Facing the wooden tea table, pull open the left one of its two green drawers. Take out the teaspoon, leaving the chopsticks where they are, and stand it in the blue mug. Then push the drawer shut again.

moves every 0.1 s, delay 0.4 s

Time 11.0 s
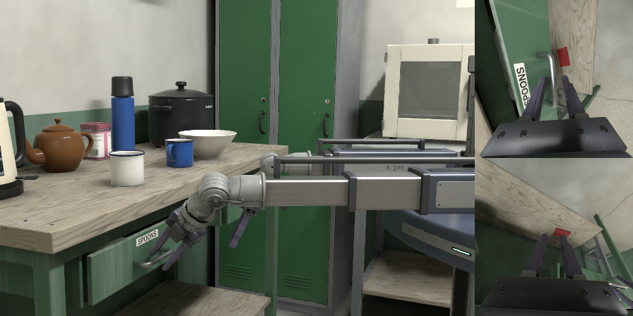C509 R496616607458591499503500400028e548559609 L455606548446576538570565470033e513559525

hold
R500499500
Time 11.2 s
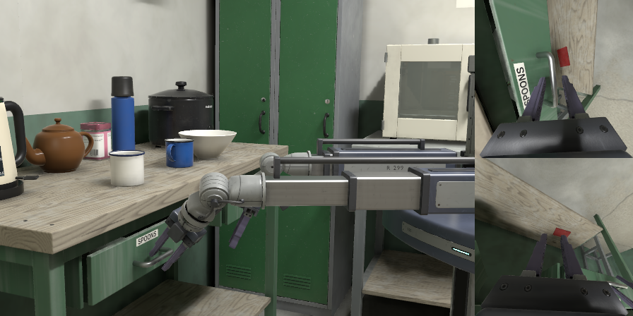C509 R496616608458591499503500400028e548559609 L455607548446576538570565470030e513559525

R498498503501501502500 L504500499
R494496506502502504500 L508500497
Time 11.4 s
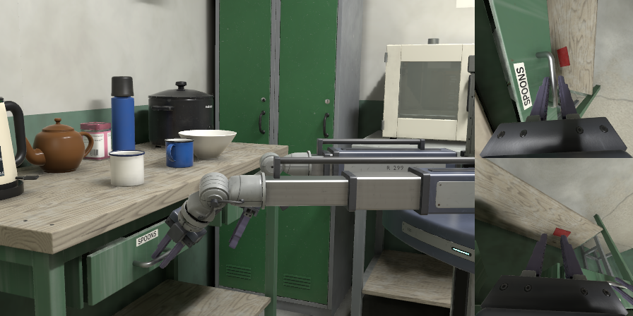C509 R496616608458591499503500400028e548559609 L455606548446575538570565470013e513559525

R490493508505504506500 L517500493
R486491508508506508500 L527500489
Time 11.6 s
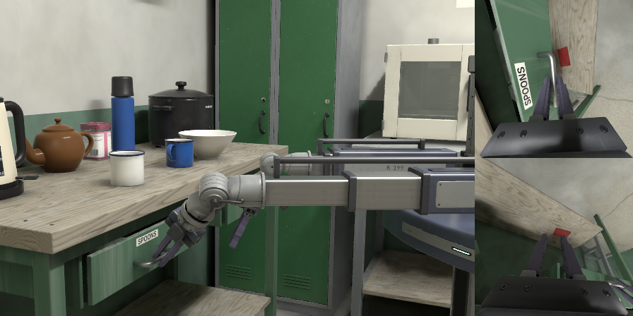C509 R496616608458591499503500400028e548559609 L454606548446575538570565470012e513559525

R486488503510506509500 L539500483
R487486499512506509500 L547500480
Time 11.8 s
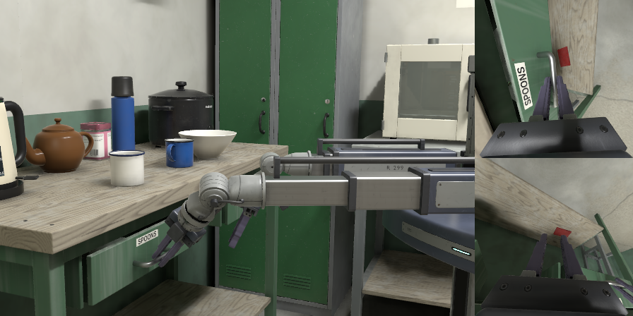C509 R496616608457590500502501400028e548559609 L455606548446575538570565470012e513559525

R490483495513505509500 L554500476
R492481494513505510500 L557500475
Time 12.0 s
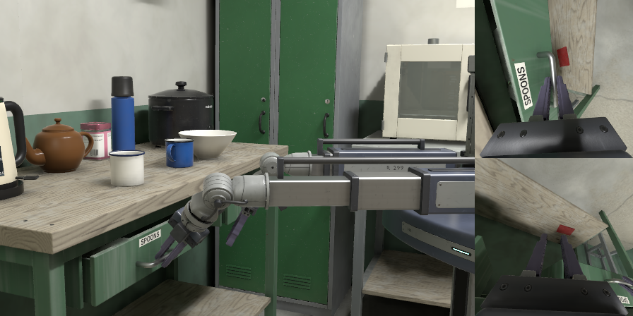C509 R493614610453588504500504400028e548559609 L457606546446575538570565470012e515559525

R494479495513504510500 L560500474
R495478495513503509500 L560500474
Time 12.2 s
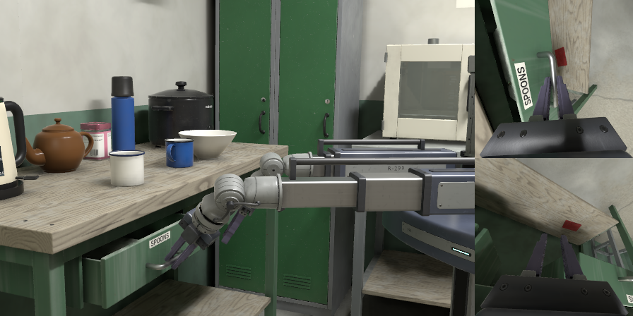C509 R491612610448585512495511401028e548559606 L465606543446575538570565471012e521559522

R496477495513503509500 L559500474
R497475495513503509500 L559500474
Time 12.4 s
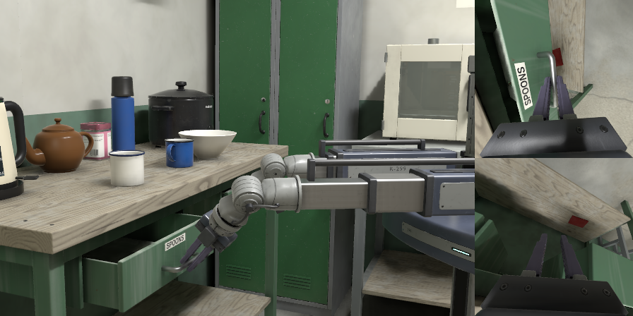C509 R489609610444580521491519402028e548559601 L474606539446575538570565471012e530559519

R498473494514503509500 L560500474
R499472494514503509500 L558500475
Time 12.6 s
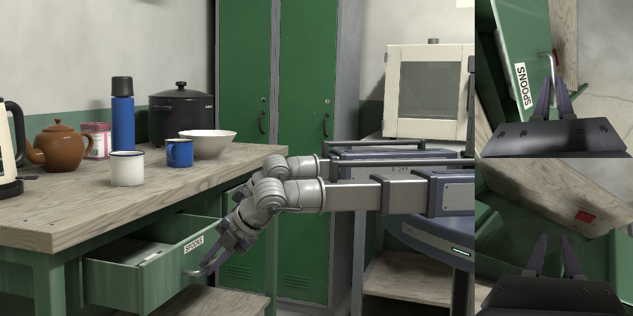C509 R487606609439574529486527405028e550559596 L485606535446575538570565471012e541559516

R499470493513503510500 L555500476
R498469493513502510500 L550500478
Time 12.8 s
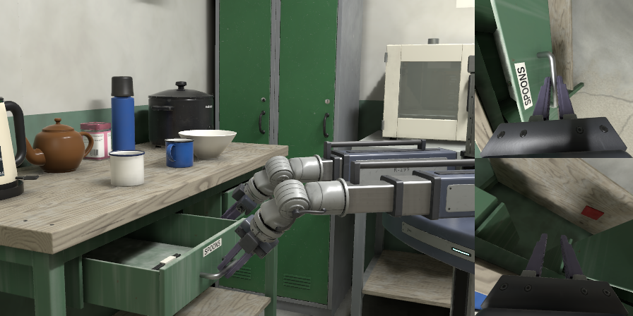C509 R487602608436567537483534408028e551559592 L496606530446575538570565471012e552559512

R498469491512502510500 L541500482
R498471490511502509500 L532500486
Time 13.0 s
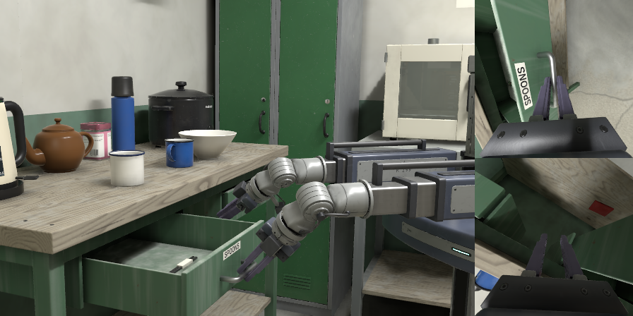C509 R486597607433559544479542412028e552559588 L506606525446575538570565471012e562559509

R498476492508502508500 L521500491
R498483494506501505500 L514500494
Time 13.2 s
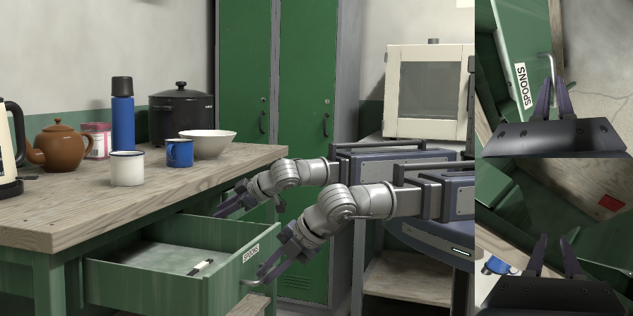C509 R486591605430551550474547416028e553559584 L516606521446575538570565470012e572559506

R499490497503500503500
hold
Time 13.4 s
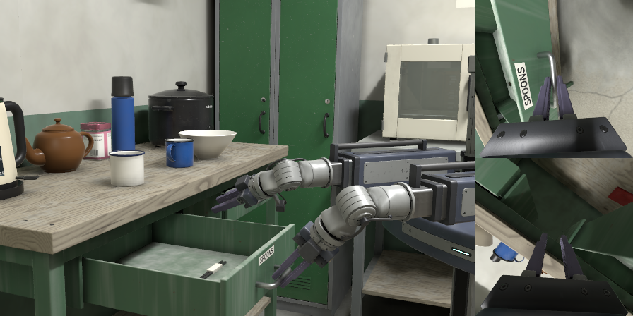C509 R485586603427542555470552420028e554559580 L523606518446575538570565470012e579559503

hold
hold
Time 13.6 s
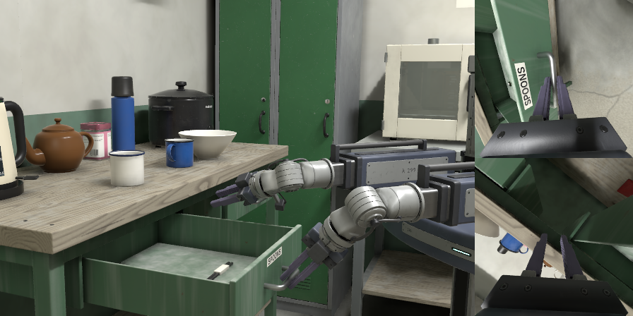C509 R485581602426535558466555423028e554559577 L527606517446575538570565470012e583559502

R497496494502500500500 L504500498499500500522
R494493486504499500500
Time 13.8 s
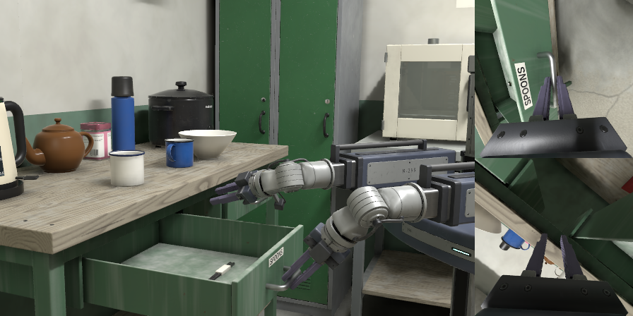C509 R485580601426533558465555424028e554559576 L527606517446575538570565471012e584559502

R487491472505499501500
R483492462504498501500
R479501455499497499500
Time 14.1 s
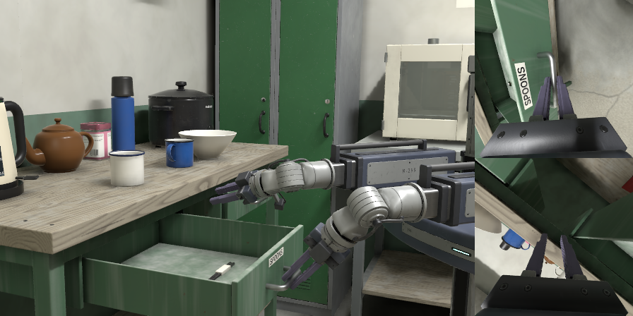C509 R485580601426533558465555424028e554559576 L527606517446575538570565471012e584559502

R481512454493496498500 L500499500
R483522455486495496500 L502497499501501500500
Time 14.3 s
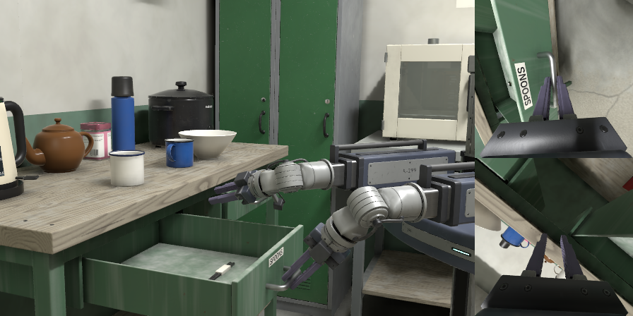C509 R483579599425531559466557426028e553559574 L527606516446575538570565470014e584559502

R485527457483494495500 L506495497503502501500
R486529456482494494500 L511492494505503503500
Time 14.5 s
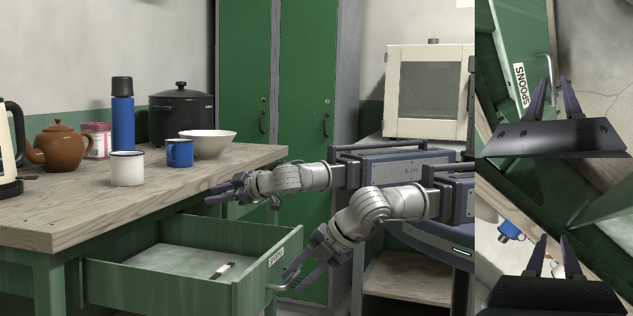C509 R481578592424529559466559427028e549559568 L528606516446575538570565470032e585559502

R486528454482494493500 L516489492507505504500
R486527452482494493500 L518487491508506504500
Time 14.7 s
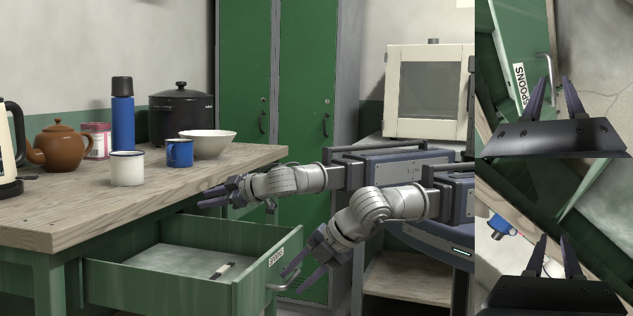C509 R477579583423532556468557424028e546559561 L528606516446575538570565470034e585559502

R487525450482494493500 L518486491508506504500
R489524446481494493500 L515489493506504503500
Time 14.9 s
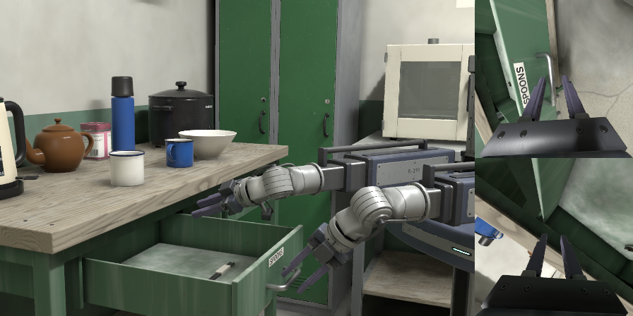C509 R474584575423540549473549417028e543559558 L529606516446575540569566470034e585559501

R491522444481494493500 L510492496505503502500
R495518446482494493500 L505495498
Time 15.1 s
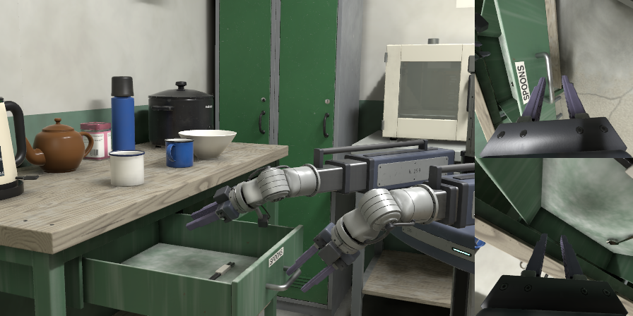C509 R471590566423549541478540411028e540559554 L532604514446571544567569471034e588559498

R498515451484495494500
R501510462487497495500
